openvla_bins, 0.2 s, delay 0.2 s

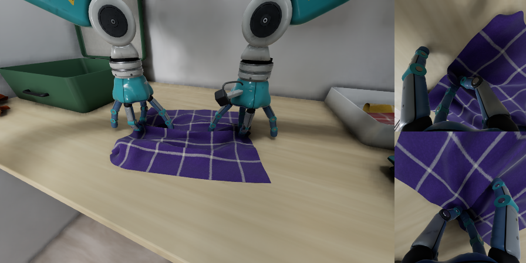R 110 -1 349, 0 83 56, 11 -56 82, 0, tips 0 -4 124, 75 0 122, 0 8 124, -76 0 122. L -144 -15 370, 0 83 56, 8 -56 83, 0, tips 0 2 121, 75 0 122, 0 -9 121, -76 0 122. Base. Head 4 34. Camera 1014, 0 -83 -56

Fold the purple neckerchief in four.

128 112 116 128 128 128 0 128 128 128 128 128 128 128 128 128 128 128 128 128 113 116 128 128 128 0 128 128 128 128 128 128 128 128 128 128 128 128 128 128 128 128 128
